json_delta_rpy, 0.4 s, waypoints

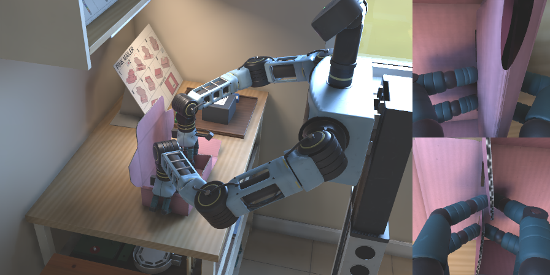R 495 -112 32, -6 1 -100, -1 100 1, 0, tips 18 3 125, 19 16 131, -19 7 117, -19 -7 118. L 506 116 -3, 1 11 -99, 6 99 11, 7, tips 19 14 106, 19 -10 102, -19 -9 102, -19 12 103. Base. Camera 114 1157 1062, 20 -79 -58, -97 -25 1

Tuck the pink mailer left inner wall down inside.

{"right": {"position": {"x": 0.5, "y": 0.3, "z": -1.1}, "rotation": {"roll": -0.2, "pitch": 0.2, "yaw": 0.1}, "thumb": {"thumb_x": 0.1, "thumb_y": 13.8, "thumb_z": -10.1}, "index": {"index_x": 0.0, "index_y": -15.7, "index_z": -5.5}, "middle": {"middle_x": 0.0, "middle_y": -9.3, "middle_z": -5.5}, "ring": {"ring_x": 0.0, "ring_y": 10.7, "ring_z": -6.2}}, "left": {"position": {"x": 0.0, "y": 4.3, "z": -12.2}, "rotation": {"roll": 1.1, "pitch": 0.4, "yaw": 0.0}, "thumb": {"thumb_x": 0.0, "thumb_y": -2.6, "thumb_z": -0.9}, "index": {"index_x": 0.0, "index_y": 1.4, "index_z": 3.0}, "middle": {"middle_x": 0.0, "middle_y": 1.3, "middle_z": 3.0}, "ring": {"ring_x": 0.0, "ring_y": -2.5, "ring_z": 1.7}}, "base": {"forward": -0.1, "left": -0.2, "turn_left": 0.0}}
